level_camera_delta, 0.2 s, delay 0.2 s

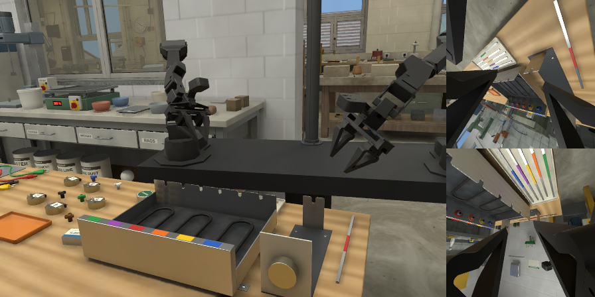R -76 243 965, 42 65 -63, 69 22 69, 38. L 263 271 779, -60 79 11, 21 28 -94, 66. Camera 1239, -1 28 96, 100 5 0

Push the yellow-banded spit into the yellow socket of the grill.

R546573473521478513496 L484484449479519482500
